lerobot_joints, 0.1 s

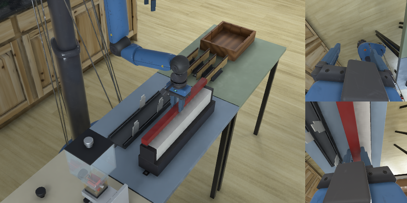R joints 62 -5 108 0 -103 -93, 232 -504 176, 0 0 -100, 51 -86 0, 27. L joints 23 17 86 0 -103 -23, 501 395 202, 0 0 -100, 0 -100 0, 94. Torso joints 845. Base. Camera -346 -1511 1202, 31 69 -65, 91 -41 0
{"right_j1.pos": 62.4, "right_j2.pos": -4.6, "right_j3.pos": 107.6, "right_j4.pos": 0.3, "right_j5.pos": -102.9, "right_j6.pos": -92.8, "right_grip.pos": 29, "left_j1.pos": 23.1, "left_j2.pos": 16.7, "left_j3.pos": 85.9, "left_j4.pos": 0.0, "left_j5.pos": -102.6, "left_j6.pos": -23.1, "left_grip.pos": 100, "t1.pos": 845.0, "forward.pos": 0.0, "left.pos": 0.0, "turn_left.pos": 0.0}

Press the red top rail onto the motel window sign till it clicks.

{"right_j1.pos": 62.4, "right_j2.pos": -4.7, "right_j3.pos": 106.6, "right_j4.pos": 0.3, "right_j5.pos": -101.7, "right_j6.pos": -92.8, "right_grip.pos": 0, "left_j1.pos": 23.2, "left_j2.pos": 16.7, "left_j3.pos": 85.9, "left_j4.pos": 0.0, "left_j5.pos": -102.6, "left_j6.pos": -23.2, "left_grip.pos": 100, "t1.pos": 845.0, "forward.pos": 0.0, "left.pos": -0.1, "turn_left.pos": 0.0}
